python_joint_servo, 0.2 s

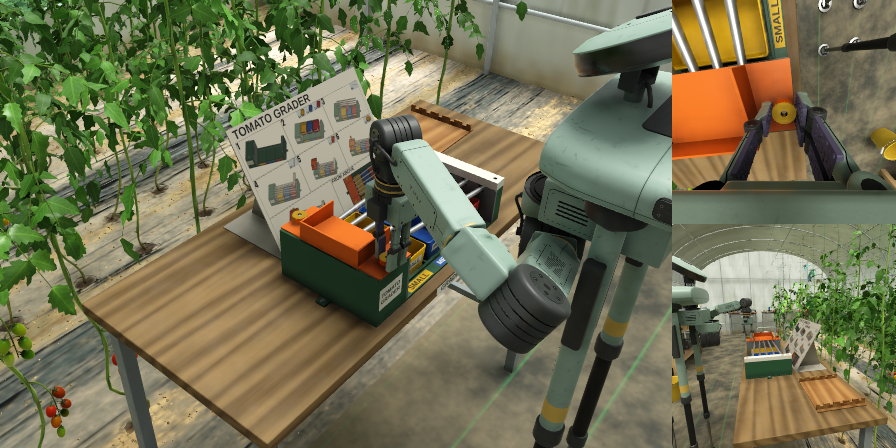R joints -111 106 59 131 57 101 70, 455 189 146, 0 0 -100, -99 14 0, 28. Torso joints 607. Base. Camera -114 1033 957, 51 -62 -59, -77 -64 0
arm.servo_j([-1.931, 1.851, 1.022, 2.291, 0.991, 1.765, 1.213])
arm.gripper.move(0.028)
torso.move(0.607)
base.move(0.000, 0.000, 0.000)

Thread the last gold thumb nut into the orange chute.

arm.servo_j([-1.924, 1.829, 1.015, 2.295, 0.999, 1.784, 1.699])
arm.gripper.move(0.022)
